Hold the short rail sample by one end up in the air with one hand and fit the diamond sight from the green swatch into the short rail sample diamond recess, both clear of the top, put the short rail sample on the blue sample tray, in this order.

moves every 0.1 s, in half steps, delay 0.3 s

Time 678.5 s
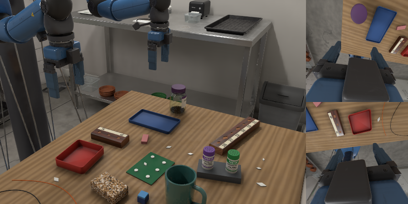C526 R441587445500600500456500410094e379553489 L507594521500600500456500410094e445547570

hold
B503496506
B510486520
B518475537
B524467549
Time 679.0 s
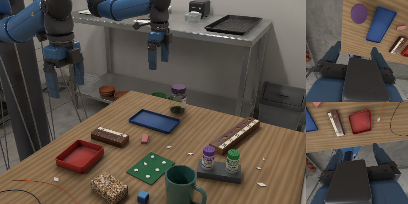C526 R442587445500600500457500410094e380553488 L507594521500600500457500410094e445547570

B526465552
B524468548
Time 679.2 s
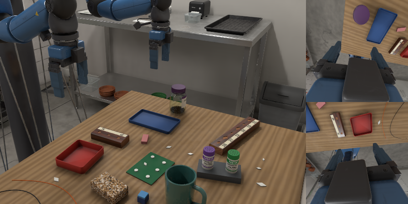C526 R448587443500600499462499408094e384553482 L509594523500600499462499408094e445547567

B518477536
B508489518
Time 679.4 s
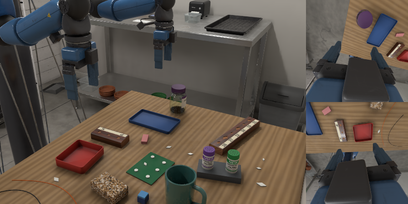C526 R459587438500600500469500405094e392553473 L513594523500600500469500405094e445547563

hold
hold
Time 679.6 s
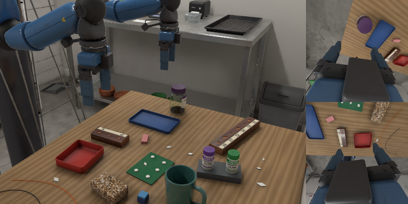C526 R468588434500600501475501403094e398553467 L517595522500600501475501403094e446547560

hold
hold
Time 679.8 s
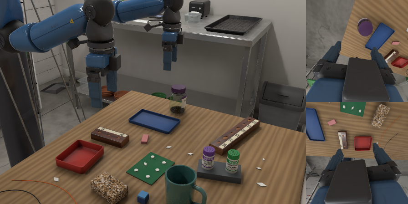C526 R469588435499600500476500403094e398553467 L517595523500600500476500403094e446547560

hold
hold
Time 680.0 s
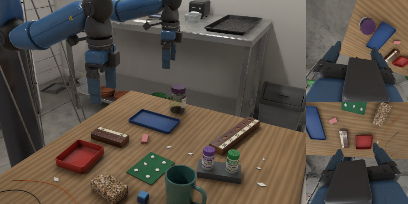C526 R468587438500600500476500403094e398553467 L516594525500600500476500403094e446547560

hold
hold
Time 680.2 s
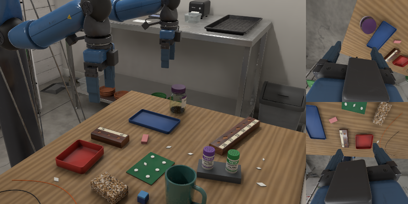C526 R467587437500600500476500403094e398553467 L516594525500600500476500403094e445547560

hold
R501502503500496500460 L491500496501508498476
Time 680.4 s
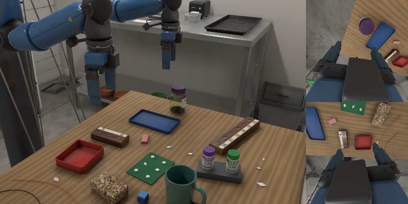C526 R468588436500600500476500403094e398553467 L517595523500600500476500403094e446547560

R507510498500488500460 L486506486506520496500
R513516494500480500460 L478512474512534492500
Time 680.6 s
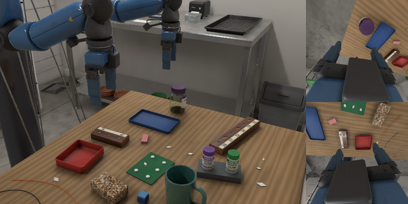C526 R468588436500600500476500403094e398553467 L517595524500600500476500403094e446547560

R517522494500474500500 L466516466512548490500
R519524496500470500460 L460516465515556489500
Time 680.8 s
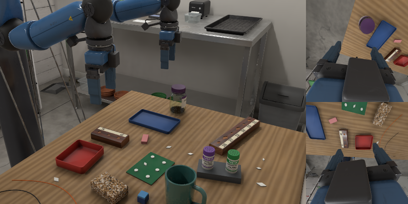C526 R468588437500600500478500402094e398553467 L515595524501600501471501404094e445548560

R518524498501468498460 L460516465516558487500
R518524498501468498460 L460516465515558489500
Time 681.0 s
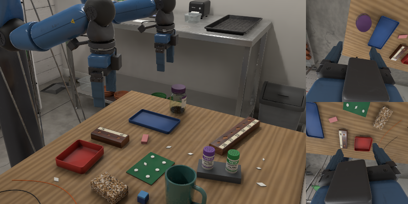C526 R470590436500600500487500401085e399553467 L512596520505600505457507410079e443548559

R519524496498468499469 L460516465517558489500
R520524497498468499500 L460516464519558488500
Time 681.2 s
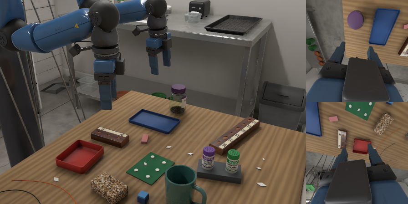C526 R472593436500600500499500400057e400553466 L508598516511599509439515422070e439549559

R521526495500468500500 L463516462519558488500
R521526495500468500500 L465516463519556490500
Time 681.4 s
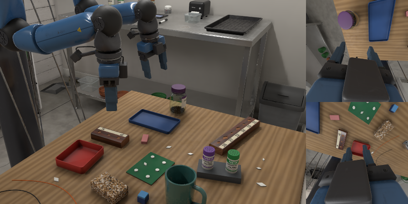C526 R475597435500600500515500401021e402553465 L502601512520597513421524444070e433551559

R519524496500468500500 L462516464519556490500
R518524498500466500500 L462514464519558490500
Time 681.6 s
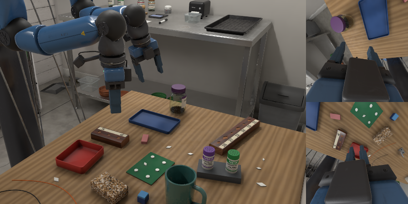C526 R477599435500600500524500403018e403553465 L499602508526595515413530460070e431551559

R520524499501466498500 L464514465519558488500
R520524497501468498500 L464514465521556489500
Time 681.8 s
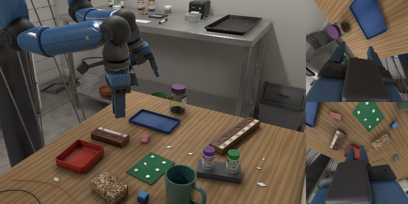C526 R479603434500600500539500408018e406552464 L494604503535592515408537488070e427552560

R520526497500468500500 L463514462521556489500
R519526496500468500500 L465514461522556487500
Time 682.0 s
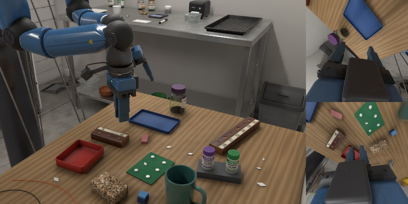C526 R481605434499600500548500412018e407552464 L491605500541590514409540506070e426552560

R519526496498468499500 L467514464522554487500
R520524497498468499500 L474510473516540491500
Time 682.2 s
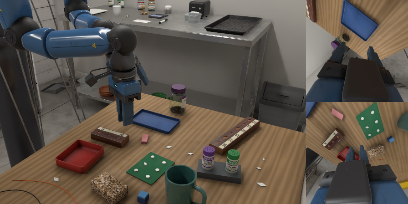C526 R484608434500600500561500421018e410551463 L486607495549586511417543535070e423552561

R518522498501470498500
R511512498501482498500 L498500499
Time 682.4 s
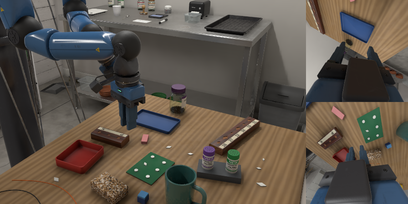C526 R485611433500600500568500427018e411551462 L483609492554583509426543551070e422552561

hold
R500500500 L500500500500500500500
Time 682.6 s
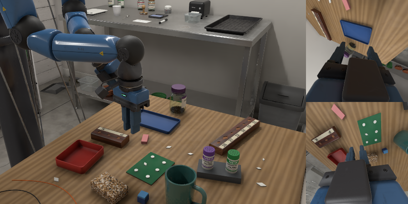C526 R488614433500600500579500438018e413550462 L480610489558581506434542562070e421552561

hold
hold
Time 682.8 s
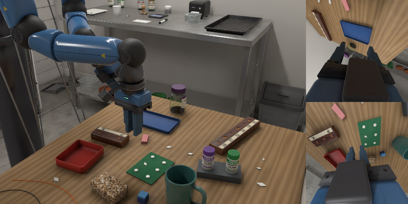C526 R489615433500600500580500440018e414550461 L480610489558582506434542562070e421553561

hold
B500498501
B499492504
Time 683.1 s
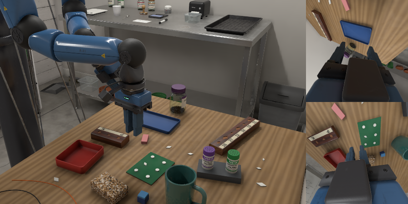C526 R489615433500600500580500440018e414550461 L480610489558582506434542562070e421553561

B497484508
B496476512
B495469515
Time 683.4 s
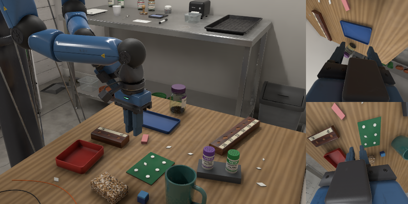C526 R489615433500600500580500440018e414550461 L480610489558582506434542562070e421553561

B494463519
B493458521
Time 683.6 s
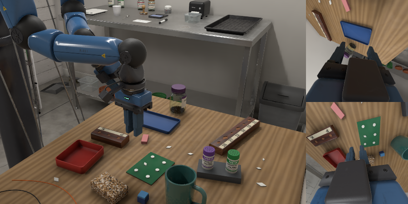C526 R489615432500600500581500441018e413550459 L480610488557582506433542561070e419553558

B493455523
B493454524
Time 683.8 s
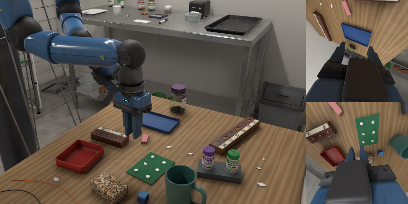C526 R488615428500600500582500443018e412550453 L478610484557582508432542560070e415553553

B493455524
B493456523
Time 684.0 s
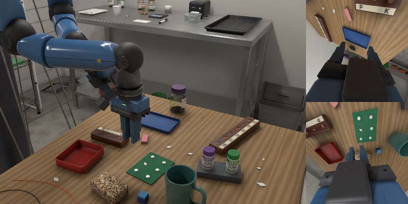C526 R487615422500600500584500446018e411550445 L475610478557582510430542557070e411553545

B493458522
B493462520
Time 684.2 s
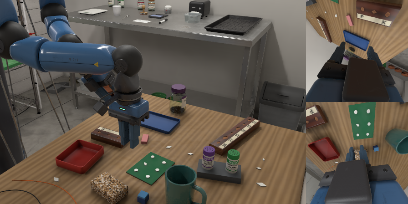C526 R487615416500600500586500449018e410550437 L473610471557582512428542555070e406553536

B494468517
B496474513
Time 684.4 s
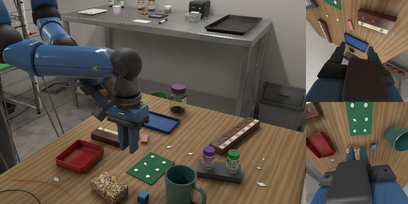C526 R487615410500600500588500453018e409550425 L470610464556582515425542551070e400553524

B497482509
B498490505
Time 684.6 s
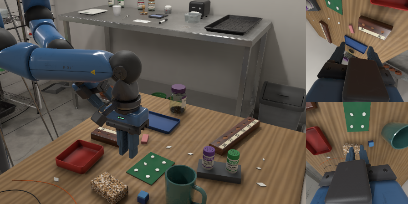C526 R487615406500600500589500455018e408550421 L469610460556581516424542550070e398553520

hold
hold
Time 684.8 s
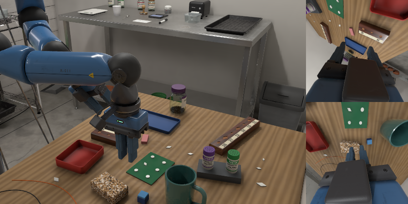C526 R487615402500600500590500457018e408550416 L468609456555581517423542548070e396552515

hold
hold
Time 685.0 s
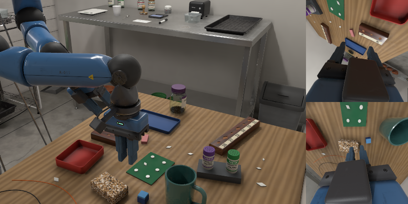C526 R487615401500600500591500458018e408550414 L468610454555581518423542547070e395552513

hold
hold
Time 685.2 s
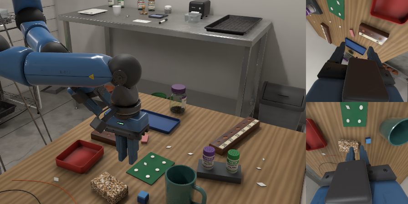C526 R487615401500600500591500458018e408550414 L468610455555582518423542547070e395552513

hold
hold
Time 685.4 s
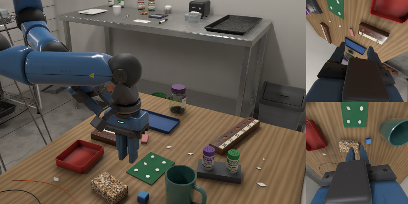C526 R487615402500600500591500458018e408550414 L468610455555582517423542547070e395553513

hold
R502502507500498500500 L499500504494494500500
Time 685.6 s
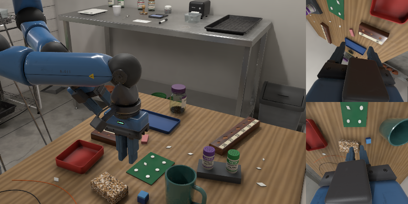C526 R487615401500600500591500458018e408550414 L468610455555582518423542547070e395553513

R504504512500496500500 L494502504485488501500
R509508522500494500500 L492502505472478500500
